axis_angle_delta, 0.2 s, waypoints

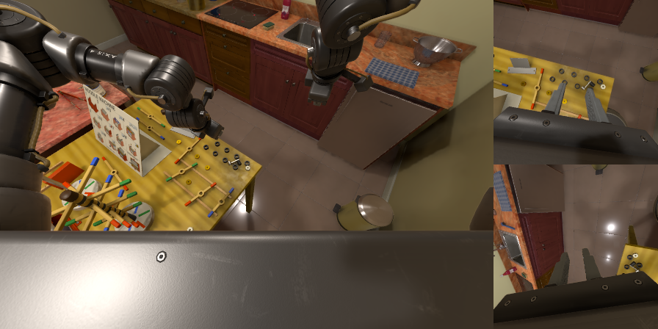R 547 -223 420, 41 -29 -86, -81 32 -49, 26. L 532 119 291, 51 -13 -85, -52 -83 -18, 38. Base. Head 0 60. Camera 117 0 753, 50 0 -87, 0 -100 0

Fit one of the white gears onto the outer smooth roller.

right position: 0.0 0.0 0.0
left position: -1.2 -3.5 -4.6; rotation: -0.42 -0.33 0.84 7.7
base: 0.0 0.0 0.0
head: 0.1 0.0
